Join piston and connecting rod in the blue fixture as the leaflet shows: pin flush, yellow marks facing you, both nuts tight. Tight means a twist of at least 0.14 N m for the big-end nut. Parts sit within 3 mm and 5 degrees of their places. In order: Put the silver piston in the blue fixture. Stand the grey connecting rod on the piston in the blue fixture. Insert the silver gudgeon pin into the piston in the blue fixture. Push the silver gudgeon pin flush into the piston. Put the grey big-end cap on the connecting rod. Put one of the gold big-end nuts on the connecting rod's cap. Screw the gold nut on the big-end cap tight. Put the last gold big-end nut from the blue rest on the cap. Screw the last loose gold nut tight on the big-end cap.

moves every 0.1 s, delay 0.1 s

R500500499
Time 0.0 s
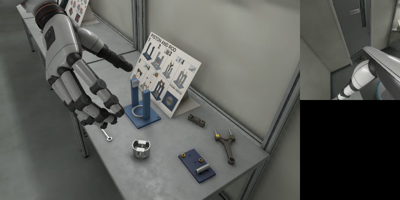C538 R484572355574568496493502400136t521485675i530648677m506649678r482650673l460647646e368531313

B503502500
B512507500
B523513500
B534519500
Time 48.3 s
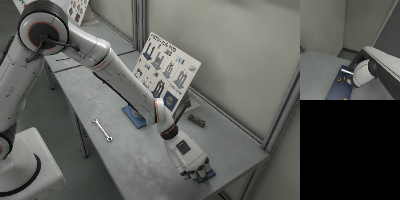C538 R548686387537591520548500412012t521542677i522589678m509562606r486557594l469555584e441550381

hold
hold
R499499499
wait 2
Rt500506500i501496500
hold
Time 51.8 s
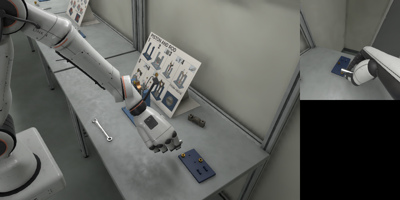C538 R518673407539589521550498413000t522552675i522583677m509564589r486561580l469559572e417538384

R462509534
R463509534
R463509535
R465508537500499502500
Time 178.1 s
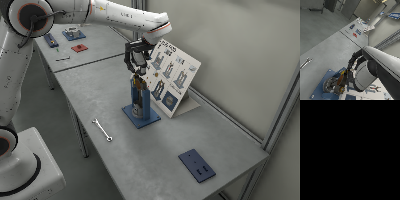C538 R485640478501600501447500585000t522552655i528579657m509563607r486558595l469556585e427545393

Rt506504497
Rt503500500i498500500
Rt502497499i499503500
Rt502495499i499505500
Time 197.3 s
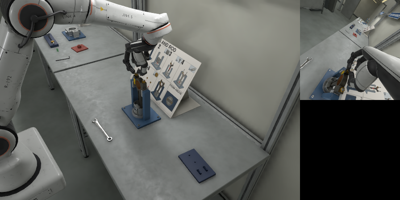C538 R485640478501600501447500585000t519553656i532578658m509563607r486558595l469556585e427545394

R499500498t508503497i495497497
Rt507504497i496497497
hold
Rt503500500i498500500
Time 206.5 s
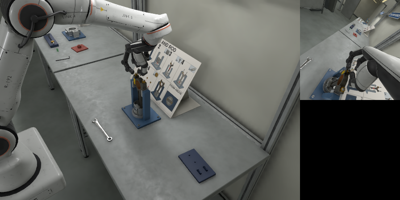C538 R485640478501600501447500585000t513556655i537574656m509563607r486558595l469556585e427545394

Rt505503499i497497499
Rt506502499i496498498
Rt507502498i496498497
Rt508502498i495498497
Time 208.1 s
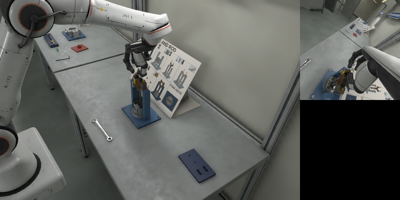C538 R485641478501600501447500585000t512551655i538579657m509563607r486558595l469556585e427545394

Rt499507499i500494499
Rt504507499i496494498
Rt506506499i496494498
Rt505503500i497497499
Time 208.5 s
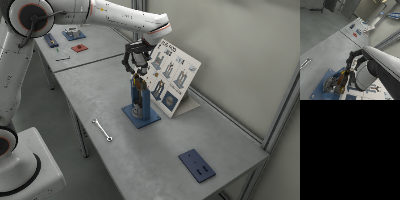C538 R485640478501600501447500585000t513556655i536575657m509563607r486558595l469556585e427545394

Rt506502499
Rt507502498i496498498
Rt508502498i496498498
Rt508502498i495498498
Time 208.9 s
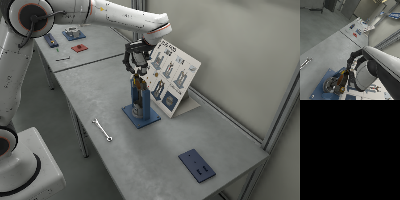C538 R485640478501600501447500585000t517554656i533577658m509563607r486558595l469556585e427545394

Rt508503497i495497497
Rt507504497i495497497
Rt507504497
Ri499496498
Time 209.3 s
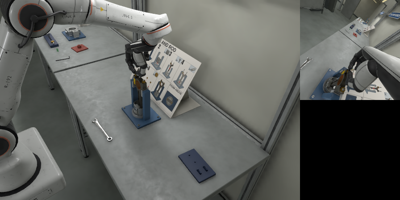C538 R485641478501600501447500585000t525551655i526579657m509563607r486558595l469556585e427545394

Rt502499500i499502500
Rt501496500i499505500
Rt500495500
Rt495497500i503503500
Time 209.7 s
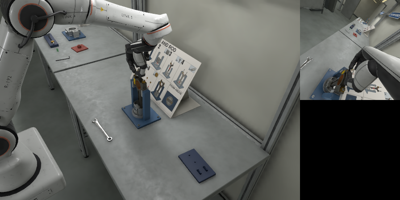C538 R485641478501600501447500585004t526547655i526583657m509563607r486558595l469556585e427545394

Rt489501500i509499500
R500500499t487505500i512495500
Rt491507500i509494500
Rt497507499i503494499
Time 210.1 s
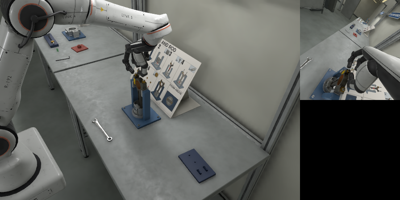C538 R485641478501600501447500585000t512552655i538579657m509563607r486558595l469556585e427545394

Rt503507499i498494499
Rt505506498i495493498
Rt505503500i496496499
R499499499t505503499
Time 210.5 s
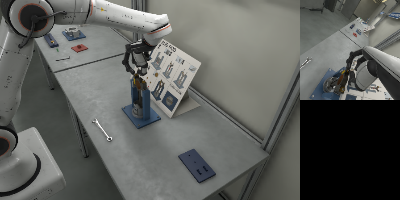C538 R485641478501600501447500585000t513556655i536575657m509563607r486558595l469556585e427545394

Rt506502499i497497498
Rt507502498i496498497
Rt508502498i495498497
Rt508503497i495497497
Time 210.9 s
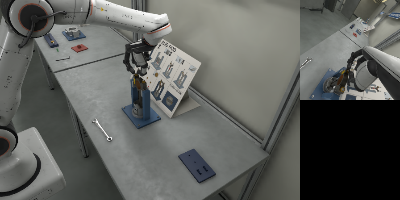C538 R485641478501600501447500585000t518553656i532578658m509563607r486558595l469556585e427545394

Rt507503497i495497497
Rt507504498i496496498
hold
Rt503500499i499501500
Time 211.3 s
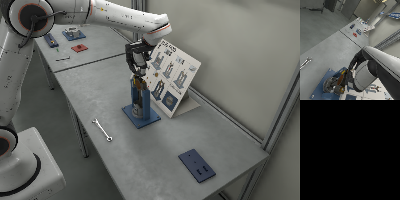C538 R485641478501600501447500585000t525551656i526579657m509563607r486558595l469556585e427545394

Rt502497499i499504500
Rt501495499i499505499
Rt498496500i502504500
Rt491499500i507500500
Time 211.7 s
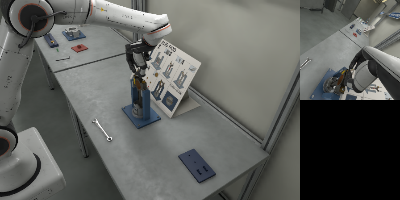C538 R485641478501600501447500585005t526547655i526583657m509563607r486558595l469556585e427545394

Rt487504500i511496500
Rt488507500i510494500
Rt494507500i505494500
Rt501506499i500494499
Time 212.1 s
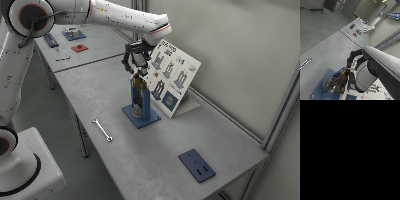C538 R485641478501600501447500585000t512554655i538577657m509563607r486558595l469556585e427545394

Rt505506499i496494498
Rt505506499i495494498
Rt505503500i497497499
Rt506503499i497497498
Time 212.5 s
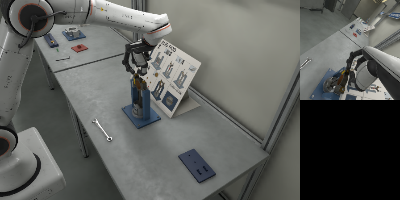C538 R485640478501600501447500585000t513556655i536575657m509563607r486558595l469556585e427545394

Rt507502498i497498497
Rt507502498i495498498
Rt508502498i495497498
Rt508503498i495497498
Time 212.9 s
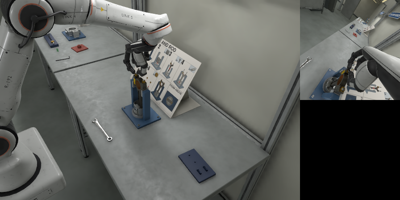C538 R485641478501600501447500585000t519553656i531578658m509563607r486558595l469556585e427545394

Rt507504497i495497497
Rt506504497
Ri499496498
Rt502498499i500502500
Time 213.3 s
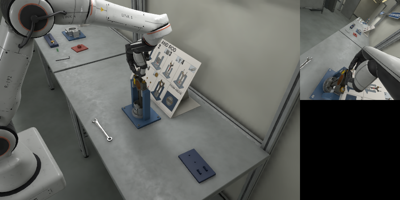C538 R485641478501600501447500585000t525551655i526579657m509563607r486558595l469556585e427545394

Rt501495499i499505500
Rt499495500i500505500
Rt494498500i505503500
Rt489502500i510498500
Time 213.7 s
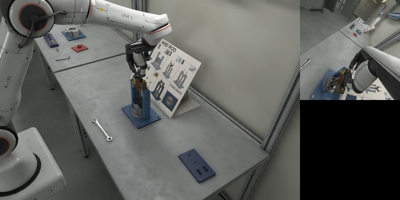C538 R485641478501600501447500585005t524547655i527584657m509563607r486558595l469556585e427545394

Rt487506500i512494500
Rt491507500i507494500
Rt498507500i502494499
Rt504506499i497494498
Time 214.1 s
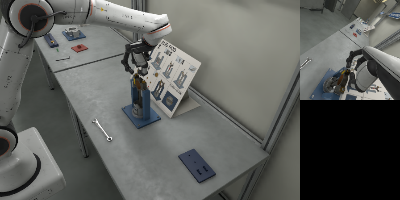C538 R485641478501600501447500585000t512555655i538576656m509563607r486558595l469556585e427545394

Rt505506499i495494498
Rt505503499i496496499
Rt505503499i497497499
Rt506502498i497497498
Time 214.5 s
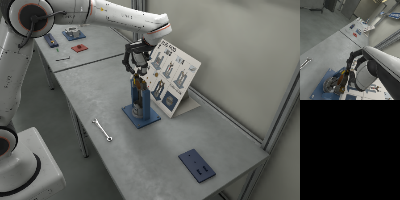C538 R485640478501600501447500585000t514555655i535576657m509563607r486558595l469556585e427545394

Rt507502498i496498498
Rt508502498i495498498
Rt508503498i495498498
Rt507504497i495497497
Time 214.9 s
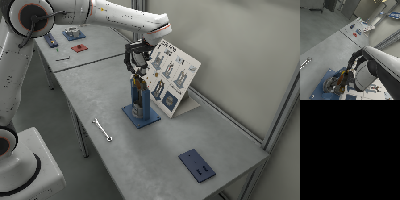C538 R485641478501600501447500585000t521552656i529579658m509563607r486558595l469556585e427545394

Rt506504497
Rt505505498i498496498
Rt503499499i499501500
Rt502496499i499504500
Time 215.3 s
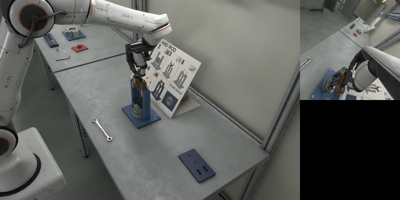C538 R485641478501600501447500585000t526551655i526579657m509563607r486558595l469556585e427545394

Rt501495500i499505500
Rt496496500i503504500
Rt490500500i508500500
Rt487505500i512496500
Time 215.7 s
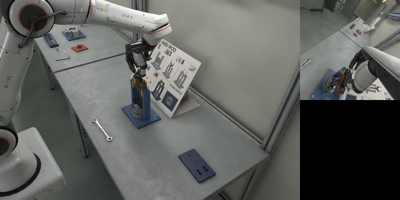C538 R485641478501600501447500585004t519548655i532583657m509563607r486558595l469556585e427545394

Rt489507500i510494500
Rt495507500i504494500
Rt501506499i498494499
Rt505506499i495493498
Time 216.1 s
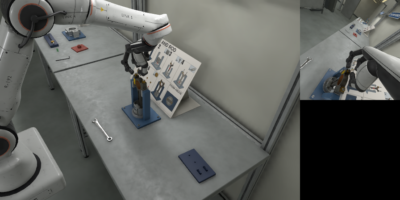C538 R485641478501600501447500585000t512555655i538576657m509563607r486558595l469556585e427545394

Rt506504499
hold
Ri497497498
Rt506503499
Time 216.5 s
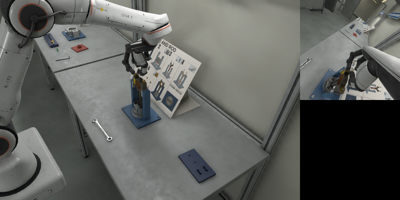C538 R485641478501600501447500585000t514555655i535576658m509563607r486558595l469556585e427545394

Rt506502499i496497498
Rt507502498i496497497
Rt507503498i496497497
R500500499t506503497i497497497
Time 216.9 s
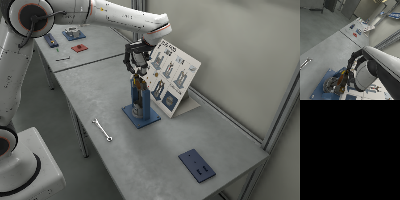C538 R485641478501600501447500585000t518553656i531578658m509563607r486558595l469556585e427545394

Rt506504497
Rt501500499i499500499
Rt500498499i501502499
Rt498496499i502504499
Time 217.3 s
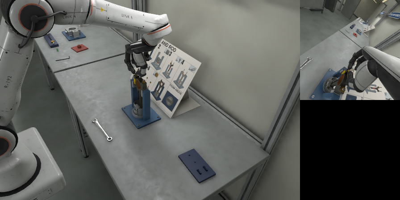C538 R485641478501600501447500585000t520551655i531580657m509563607r486558595l469556585e427545394

Rt497497500i503503500
Rt495500500i504500500
Rt494503500i506497500
Rt493505500i505496500
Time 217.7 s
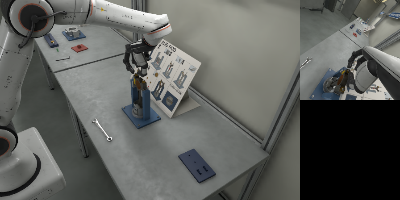C538 R485641478501600501447500585001t515550654i536581657m509563607r486558595l469556585e427545394

Rt496505500i502496500
Rt501505500i499495500
Rt505506499i496494499
Rt506506499i496494498
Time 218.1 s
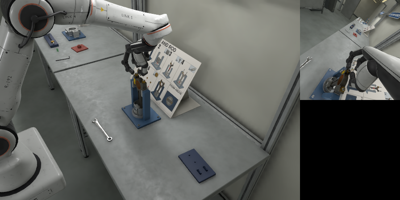C538 R485641478501600501447500585000t513556655i537575657m509563607r486558595l469556585e427545394

Rt505504499
hold
Ri497496498
Rt504504498
hold
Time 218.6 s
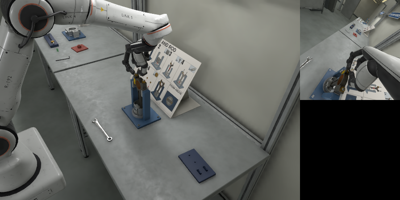C538 R485641478501600501447500585000t515555656i535576658m509563607r486558595l469556585e427545394

hold
Rt504504498i498496497
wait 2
Rt502504498i499497498
Rt499501499i501500499
Rt496498499i503502499
Rt497497499i502504500
Rt502495500i498505501
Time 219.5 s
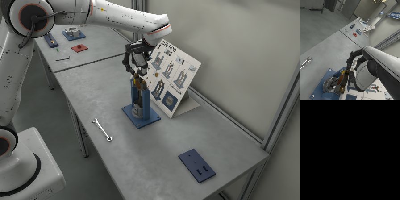C538 R485641478501600501447500585000t512553655i538578657m509563607r486558595l469556585e427545394

Rt508494500i493506500
Rt511495500i490504500
Rt499500500i501500500
Rt500501500i500501500
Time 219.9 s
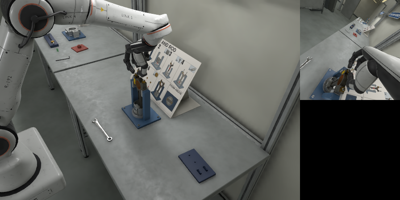C538 R485641478501600501447500585004t521547655i529583657m509563607r486558595l469556585e427545394

Rt504500500i497503500m500499499r500500499
hold
R499499499500498500500t504498500
R499499499500492500500i498501499
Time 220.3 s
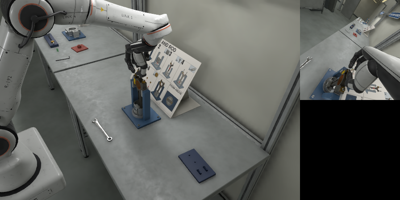C538 R485641478501600501446500584005t524547655i527586657m509562606r486558594l469556585e428545394

R500499500500486500500i498501499
R500499500500483500500
R499500500499483501500
R499499500499484501500
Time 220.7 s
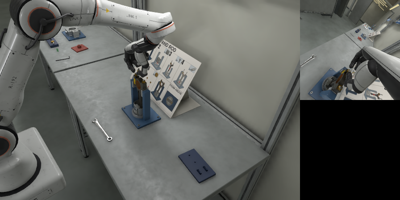C538 R485641479501600501430500572007t525546655i525587656m509562606r486558594l469556585e432550398

R500499500499487501500
R500499499500490501500
R500500499500494500500
hold
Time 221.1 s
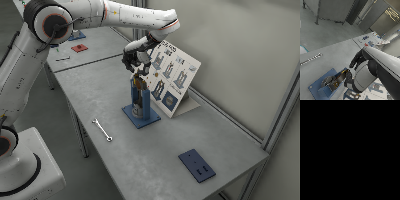C538 R485641479500600501418500558007t525546655i525587656m509562606r486558594l469556585e436554402

hold
R499500498499499501500t500502500i500499500
R498500498t500506500i500495500
hold
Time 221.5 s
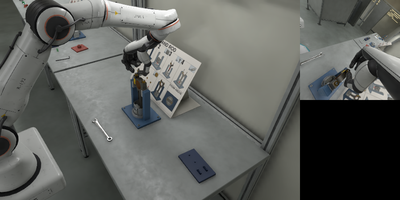C538 R485641479499600500417500556003t525549655i525586657m509562606r486558594l469556585e436554402

R499499499i501495500
Rt500498499i501495500
Rt500498499i501495500
R499500500500502500500i500495500
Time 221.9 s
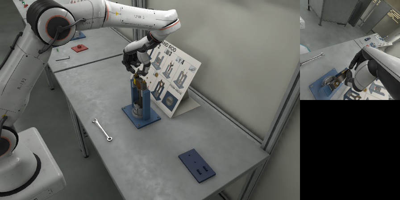C538 R485641479499600500417500556000t524550655i526580657m509562606r486558594l469556585e436554402

R500500499500504500500t500501500i499500500
R500499498500505500500t500504499i500497498m500500498r499500498l501500498
R500499498500505500500m500500497r499500497l501500497
R500499499500504500500t501505498i501496498m500500497r500500497
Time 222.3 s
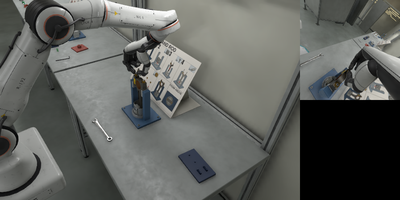C538 R485641479499600499421500561000t524550655i526578657m509562605r486558593l470556584e435553401

R500499499501503500500t501505498i501495498m500500497r500500497l500500498
R500499499501503500500t501506498m500500497l500500498
Ri501494497r500501498
R500499499500502499500t501507497m500500498r500501498l501500498
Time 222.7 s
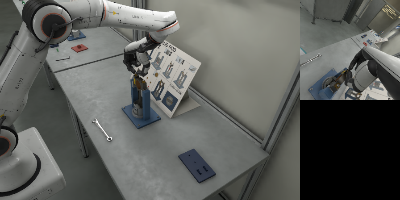C538 R485641479499600500424499565000t524550655i526578657m509562601r486557590l469556581e434552400

Ri501493496
R500500498500501500500t501508497i501492496
hold
R500499499t502509496i502491495m499500498r500500499l500501499
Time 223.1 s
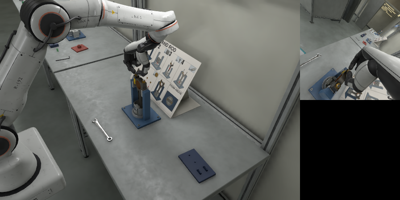C538 R485641479500600500425500566000t524551655i526578657m510562599r486558588l470556580e434552400

hold
R500500499500501500500t502510495i502490494m500500498r500501498
Rt502511495i502489494m500500498l500500499
R499499498500501500500m500500498r500501498l500500498
Rt502512494i502488493m500500498r499501498
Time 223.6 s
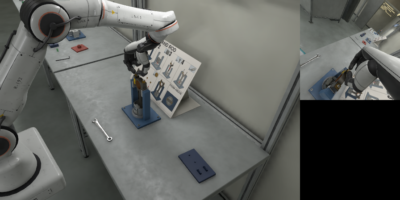C538 R485641479500600499426500567000t524551655i527578657m509562596r486559586l469557578e434551400

R500500499500501500500t502513494
R500500499i502487493r500500499
Rt503514493
Ri503486492
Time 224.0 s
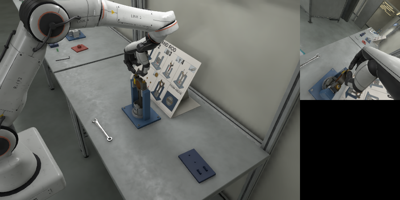C538 R485641479499600499427500568000t524551655i526578657m509562595r486559584l470558576e434551399

Rt503515493l501501499
hold
Rt502516492i502484491m500500499r500500499
hold
Rt503517491i504483490
hold
Rt503519490i504482489m500501499r499501499l500500499
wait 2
R500500498500504500500t503520489i504481488m500500499r500500499
R500500498500508500500
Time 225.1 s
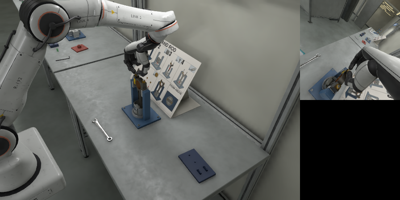C538 R485641479499600499429500571000t524551655i526578657m509563593r485560582l469558575e433551399

R500500498501509500500t503521488i504480487m500500498r500501498l501501499
R500500498501509500500
R500500498500509500500t503522488i504479486l500501499
R499500498500508500500
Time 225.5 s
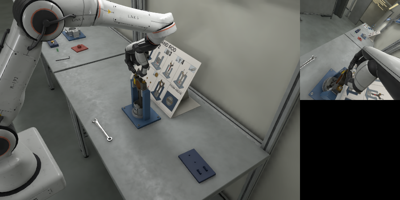C538 R485641479499600500439500580000t524551655i526579657m509563591r486561581l469559574e431548397

R500500498500509500500t504523487i504478485m500500499r500500499l500500499
R500500498500509500500
R500500498500509499500
R500500498500509499500
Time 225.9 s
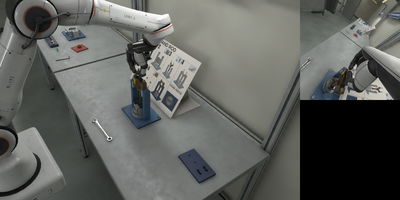C538 R485641479499600500449500586000t524551655i526579657m509563590r486560580l469559573e428546394

R500500498500509500500
R500500498500509500500
R500500498500509500500
R500500498500509500500t505524487i505477485m500501499r500501499
